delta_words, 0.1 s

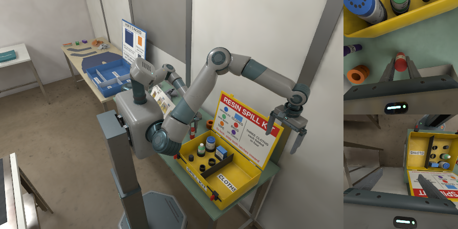R 475 749 710, 0 100 0, -48 0 88, 128. L 118 1169 1229, 0 100 0, -91 0 -41, 37. Base. Camera 2094, -2 63 78, 100 4 0

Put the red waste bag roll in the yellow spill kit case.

R right 0 L up 17 near 1 close 4 B500500500
